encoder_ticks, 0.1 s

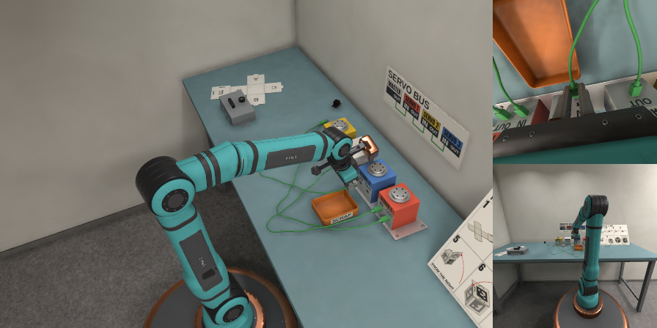R joints -5 -10 121 -4 54 13, 586 39 859, 26 -2 -97, 10 99 0, 14. Base. Camera -64 -803 2000, 24 68 -69, 89 -43 -12
1986,1933,3429,2008,2661,2196,14,0,0,2048

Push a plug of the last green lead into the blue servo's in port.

1987,1938,3424,2008,2660,2195,0,0,0,2048
